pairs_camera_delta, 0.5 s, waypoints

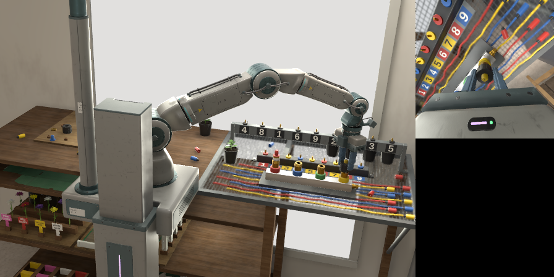R 488 91 1945, -4 92 39, 49 36 -79, 36. Base. Camera 962, 3 -92 -40

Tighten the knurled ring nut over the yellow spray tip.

position x=+0 y=+0 z=+1 rotation rx=-2.4 ry=+56.9 rz=+23.5 grip=-10 | base forward=+0 left=+0 turn_left=+0.0
